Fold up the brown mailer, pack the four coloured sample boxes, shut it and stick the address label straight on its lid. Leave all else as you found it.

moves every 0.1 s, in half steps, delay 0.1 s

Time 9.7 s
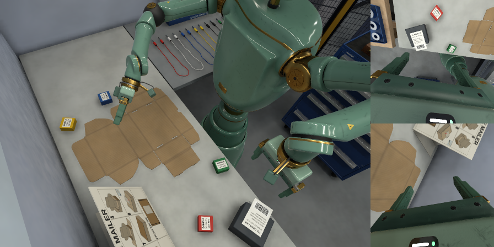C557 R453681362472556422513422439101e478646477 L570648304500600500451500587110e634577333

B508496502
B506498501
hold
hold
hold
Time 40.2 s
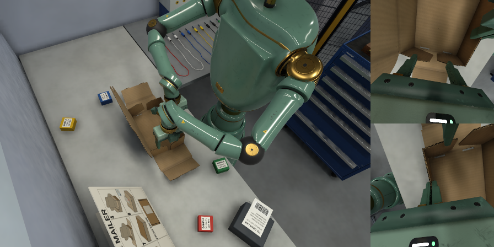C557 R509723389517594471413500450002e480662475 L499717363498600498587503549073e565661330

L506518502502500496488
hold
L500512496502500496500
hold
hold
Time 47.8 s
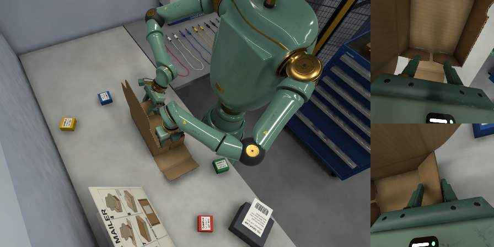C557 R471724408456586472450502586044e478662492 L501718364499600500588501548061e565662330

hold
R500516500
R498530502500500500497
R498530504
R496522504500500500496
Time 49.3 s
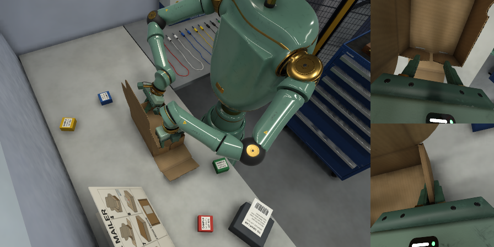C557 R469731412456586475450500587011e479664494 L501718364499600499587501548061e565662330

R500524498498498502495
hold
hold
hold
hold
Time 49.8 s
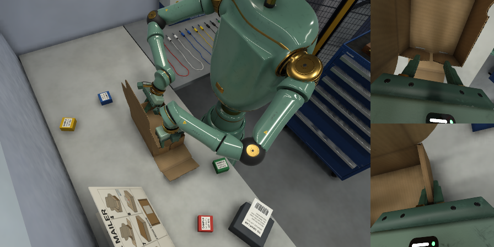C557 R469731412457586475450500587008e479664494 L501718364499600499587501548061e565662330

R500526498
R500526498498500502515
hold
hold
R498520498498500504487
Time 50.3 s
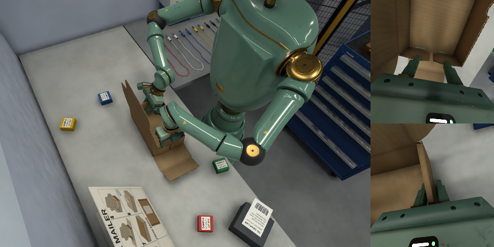C557 R469732412458587474450501587023e479664494 L501718364499600499587501548061e565662330

R498520498500500506500
hold
hold
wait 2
R496520500498500506493
R496520500498500506493
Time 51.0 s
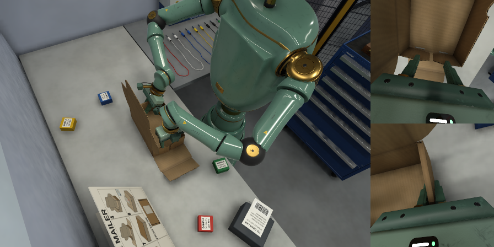C557 R469732411458587474449501586013e479664494 L501718364499600500587501548061e565662330

R496520500500500506494
R498520498498500506495
hold
hold
R498520498498500506500
hold
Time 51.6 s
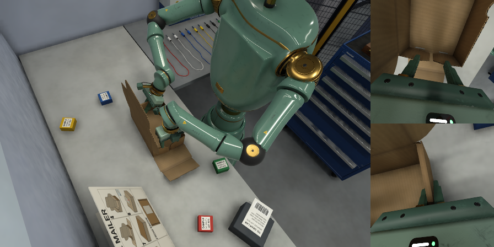C557 R469732412458587475450500586009e479664494 L501718364499600500587501548061e565662330

hold
R498522498
R498524498498500506515
hold
R498524498496500506490
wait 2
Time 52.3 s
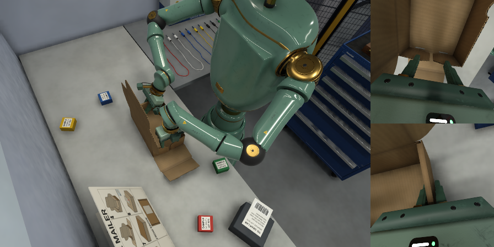C557 R469733412458587474449501586011e479664494 L501718364499600500587501548061e565662330

hold
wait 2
R498514498e502504496 L504470498502496498460
R498508498 L508436494504490498460
R498506498 L510440486508478498460
L520472480512468496478
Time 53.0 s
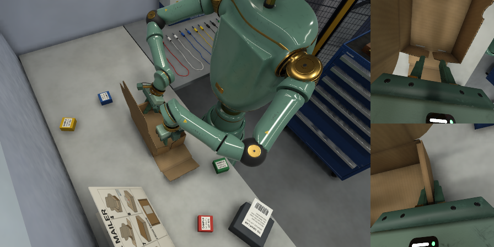C557 R469732412458587475449500586011e478663494 L501712363500600501586500551022e566658327

L524490478514462494500
L524494476514462496500
L522494476514462496500
L522496478514464496500
L522496478514464494500
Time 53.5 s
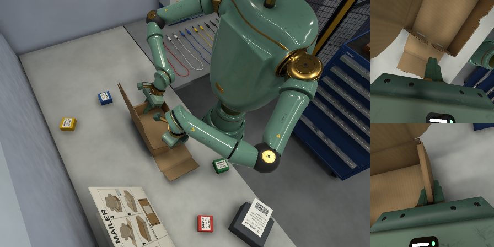C557 R469732412457587474449501586010e478663494 L507707358501599512566490575000e574655321

L524496478514462494500
L522496476512462496500
L522498476512462496500
L520502472514464496500
L516506468514464496500
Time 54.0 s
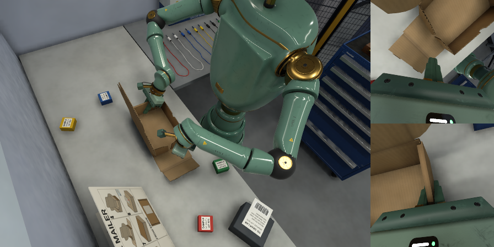C557 R469732412457586474449501586010e479663494 L513706352498597524536478591000e584653316

L512512464514464496500
L510516462514462496500
L508518460514462496500
L508518460512462496500
L508520460512464496500
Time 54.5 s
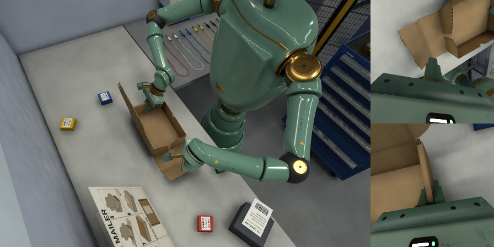C557 R469732412457586474449501586010e479663494 L516709342491593535504465594000e594654314

L508520460512464498500
L508520458514462498500
L508520458514462496500
L506524460512462496500
L504534466512464496500
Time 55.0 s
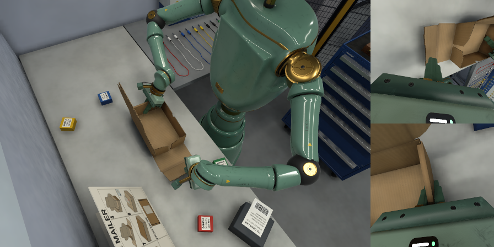C557 R469732412457586474449501586010e479663494 L519714332481589541472455585000e601655313

L496562486508476498500
L488586510504488500500
L490566514
L496526506
hold
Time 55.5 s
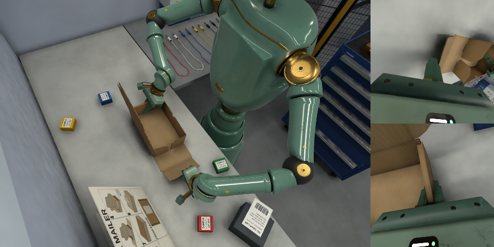C557 R469732411457586474449501586010e479664494 L518729329475587543456450574000e601661316

hold
L488502520
L478500538
L472486546
L472474544
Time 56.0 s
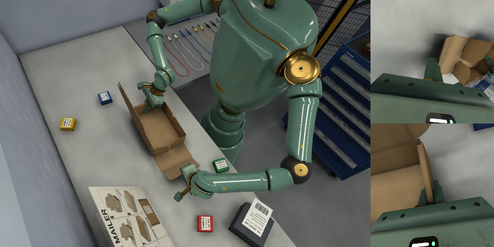C557 R469732411457586474449501586010e479663494 L516730333475587543456450575000e600662316

L478470536504500502500
L484474528508500504500
L484472526512500506500
L484470526514498510500
L484468528514494516500
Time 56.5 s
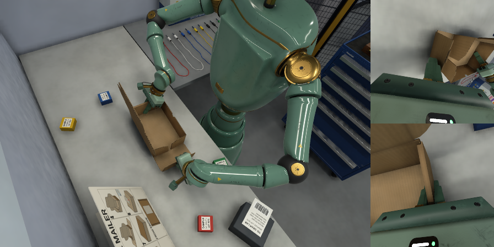C557 R469732411457586474449501586010e479663494 L511723342472584546457446573000e597661316

L484470528510490522528
L482480532508488524500
L478492536504486522540
L478498538500486518530
L476500540494486516508
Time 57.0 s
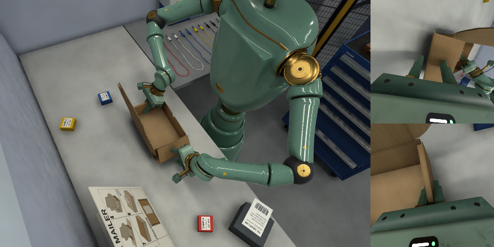C557 R469732411457586474449501586010e479663494 L506717350454574550462433564056e603663317

L480504534486488508500
L482508528482492500500
L482510526480494498500
L482512524478494498500
L484510520476494498500
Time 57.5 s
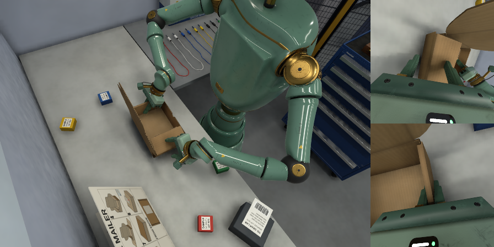C557 R469732411457586474449501586010e479664494 L501717358445575536460438568064e601666318

L488506520476494498496
L488504518474492498500
L490506516474492498496
L490506514474494500500
L492506512474496500496
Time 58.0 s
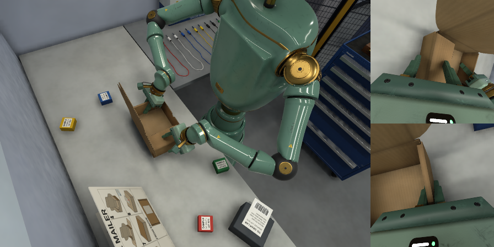C557 R469732411457586474449501586010e479664494 L497719363443581514454455577056e594670322

L494506512474496500500
L494506510474496498496
L496508506478498494500
L498512502480498492497
L498514502480500490500
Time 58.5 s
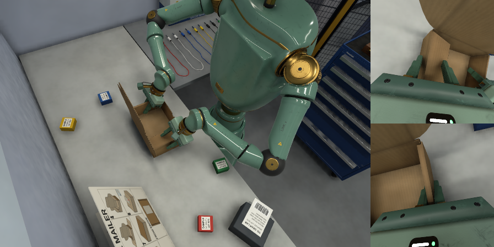C557 R469732411457586474449501586010e479664494 L496720365444583494451473583048e586674327

L498516502480500488497
L498524500476500484500
L498530500474500482500
L500522500482500486500
hold
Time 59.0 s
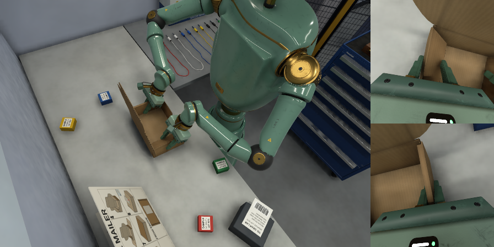C557 R469732411457586474449501586010e479664494 L495724365454585476449497586043e578677333

hold
L500502500500500500504
hold
L498502500500500500497
L500506500
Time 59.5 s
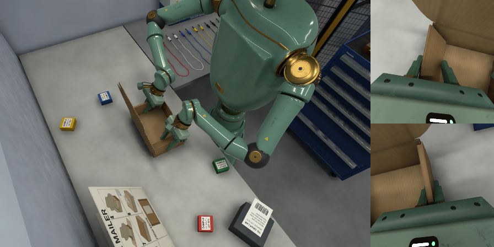C557 R469732411457586474449501586010e479664494 L496725366456586473449500586047e577677334

L500520498
L502528496500500500497
L502526494
L504518492500500500496
L506512488
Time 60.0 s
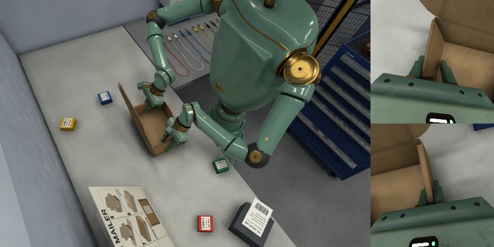C557 R469732411457586474449501586010e479664494 L496730365456586473449500586042e578679334

L508510486500500500488
L508516484
L506520488500500500490
L506526488500500500490
L502530492500502502492
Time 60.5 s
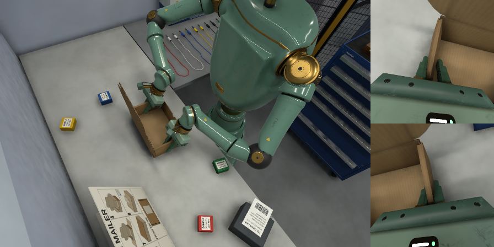C557 R469732411457586474449501586010e479664494 L497731363456586473448500586023e579678334

L502530492
L502528494500502502492
L500526496500502502492
L498526500500502504495
hold
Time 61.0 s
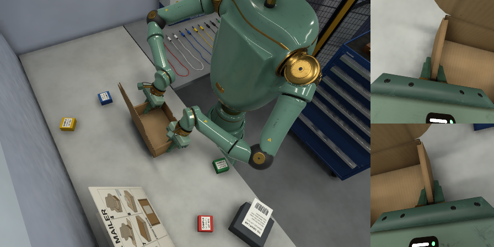C557 R469732411457586474449500586010e479664494 L498732362457586474448501586009e580678333

hold
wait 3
L498526498
L500526498498500504515
hold
hold
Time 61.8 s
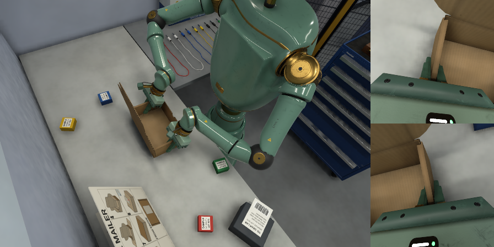C557 R469732411457586474450501586010e479664494 L498732362457587474449501586022e580678333

L498522498498500504487
hold
hold
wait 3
L500522494494500504494
L500522494494500504494
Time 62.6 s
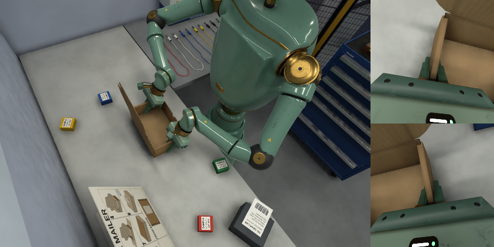C557 R469732411457586474450501586010e479664494 L498732362457587476449499586013e580678333

L500522494496500504494
L498522496496500506495
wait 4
L498524496
L498526496496498506515
hold
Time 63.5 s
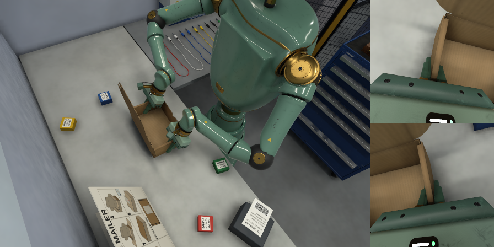C557 R469732411457586474450501586010e479664494 L498732362458587475449500586009e580678333

L498526496496500506497
hold
hold
hold
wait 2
R498500500500500502520 L500506496496498506519
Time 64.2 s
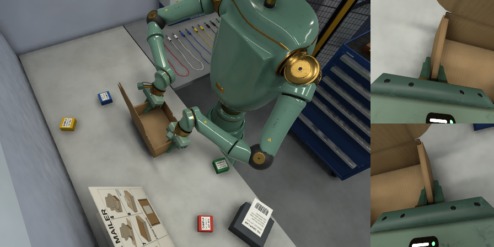C557 R469732411457586474450501586010e479664494 L498733362458587475449500586011e580678333

R498484500 L500482496
R502448502 L502440500496500506500e500484486
R508416504 L508400504496502506540e494470478
R510400506 L516384500498502502540e494462474
R508402510 L520394488500504498518e500460470
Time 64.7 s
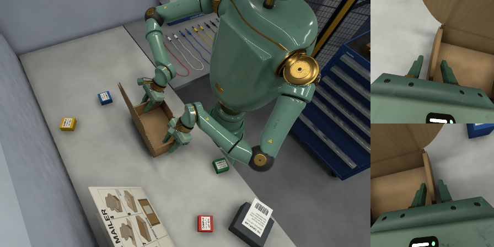C557 R470723412456586474449500586030e477660496 L499722362456586474449500586060e580675330

R504418532504498494500 L532434454500510494500e534458456
R500438560508494488500 L544474420502516492500
R494458582512490484500 L552500402504520490500
R492472594514490482500 L554508400504522490500
R490480600516490480500 L552510398502520488500
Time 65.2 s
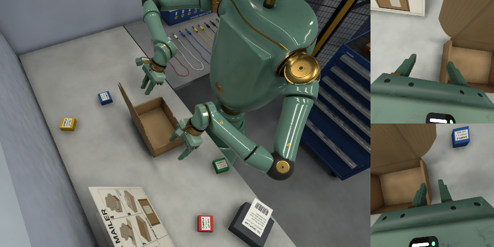C557 R470704423463590476446500584030e474648507 L508708348458589480459501591078e592665319

R490482602516488478500 L552512396502520488500
R490482600516488478500 L552512398502520490500
R492482594514490480500 L554512398502522490500
R496488560508494486500 L554510398502522490500
R498496524 L552510396502520488500
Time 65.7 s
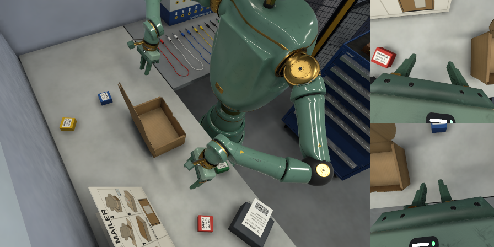C557 R468699448481597485438500578030e480639529 L522711321464593489477502597078e613653313

L552512394502520488500
R500500500502500500500 L552512396502522490500
L554512398502522490500
L550510406502520490500
L532506440
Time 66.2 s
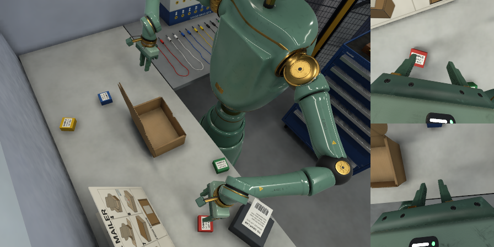C557 R467698451484598487437500577030e481638531 L535714294473596498496501600078e621647312

L512502476500504496500
R500500502
hold
hold
hold
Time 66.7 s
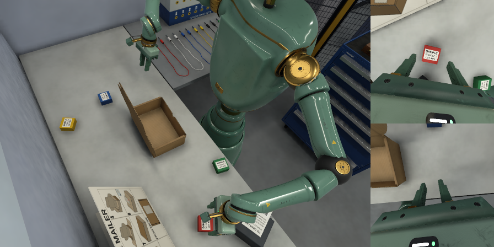C557 R467698451484598487437500577030e481638531 L540715286476597501502500600078e620647312

L502534498500500500505
L502568494
L500574496500502500497
L498558498
L496544500
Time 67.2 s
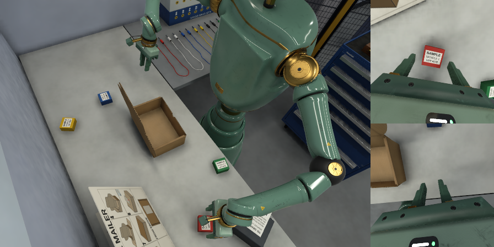C557 R467698451484598487437500577030e481638531 L540726286476597501502500600080e618652313

L496534502
L498520500
hold
hold
L502498502498500502461
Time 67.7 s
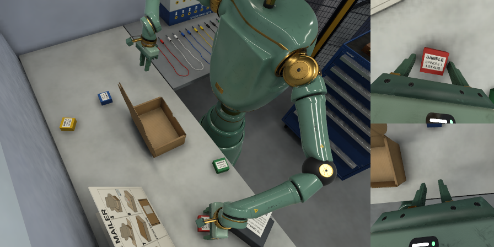C557 R467698451484598487437500577030e481638531 L539733286476597501502500600080e615656314

hold
L502498500500500500500
hold
L500494500
L504466500
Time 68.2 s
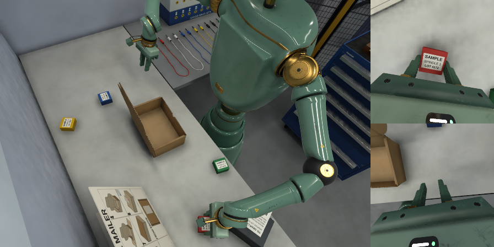C557 R467698451484598487437500577030e481638531 L539733286476597501502500600055e615656314

L508432500
L510414502
L510416504
L506444502
L502478500
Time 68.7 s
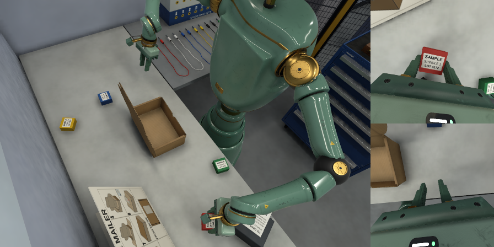C557 R467698451484598487437500577030e481638531 L541718286476597500502501600055e621648312

hold
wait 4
L500496500
hold
L502496502
L502496502
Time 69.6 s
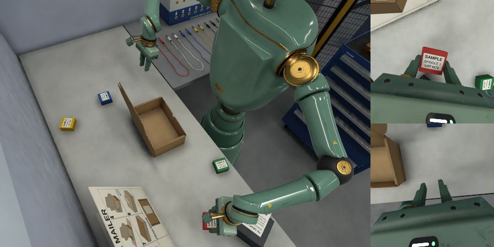C557 R467698451484598487437500577030e481638531 L541716286476597500502500600055e621647312

hold
L488488520500496500500
L468474558500490500500
L452462588500486500500
L446456596500486500500
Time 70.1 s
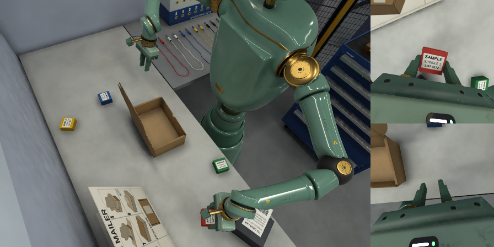C557 R467698451484598487437500577030e481638531 L538713291476597499499500600055e621647312

L446456596502486500500e460504496
L446458594502484500500e452502496
L446458594502484500500
L446456596502484500500
L446458596502484500500
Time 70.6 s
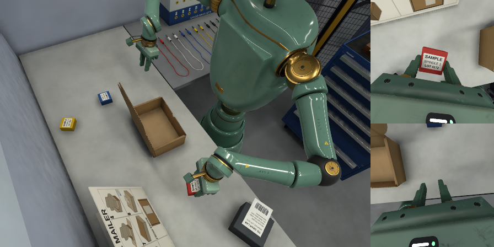C557 R467698451484598487437500577030e481638531 L524702315476597496484501599055e610648311

L446458594500484500500
L444466594500484500500
L442476596500484500500
L438494594500484500500
L434510590502484500500
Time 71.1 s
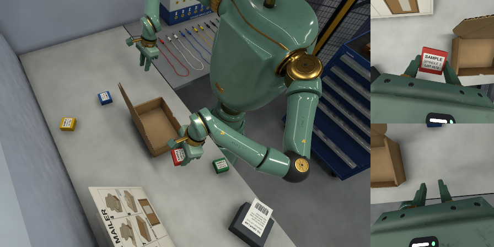C557 R467699451484598487437500577030e481638531 L509694340477597492470501595055e588649314

L432528588502484500500
L434538584500484502500
L436546580500484502500
L436548578500484502500
L444562568502486502500
